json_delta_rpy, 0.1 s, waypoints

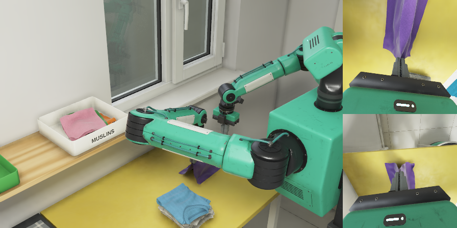R 598 -188 882, 1 1 -100, -98 -18 -1, 2. L 552 56 883, 0 1 -100, -99 -17 -1, 2. Base. Camera -458 1077 1907, 65 -58 -49, -67 -75 0

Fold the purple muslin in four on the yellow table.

{"right": {"position": {"x": 8.2, "y": 2.7, "z": 32.2}, "rotation": {"roll": -0.4, "pitch": 0.3, "yaw": 1.1}, "grip": 0.00}, "left": {"position": {"x": 17.6, "y": 4.8, "z": 31.9}, "rotation": {"roll": 0.1, "pitch": 0.1, "yaw": 0.1}, "grip": 0.00}, "base": {"forward": -0.1, "left": 0.0, "turn_left": 0.0}}
